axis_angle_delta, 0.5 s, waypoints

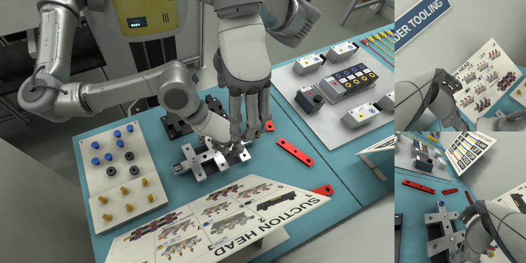R 643 110 79, 0 -1 -100, 58 81 -1, 76, tips 11 5 134, 26 97 135, 6 98 135, -11 43 72. L 694 93 326, 0 0 -100, -100 0 0, 104, tips 9 10 133, 25 -112 135, 7 -113 135, -11 -113 131. Base. Camera 911 -21 642, -50 13 -86, 25 97 0

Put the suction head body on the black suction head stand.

right position: 0.2 0.1 -1.0; rotation: 0.89 -0.45 0.06 0.6; thumb: 0.0 0.0 0.0; index: 0.0 0.0 0.0; ring: 0.0 0.0 0.0
left position: 0.0 -0.1 0.0; rotation: 0.76 0.64 -0.06 0.1
base: 0.0 0.0 0.0
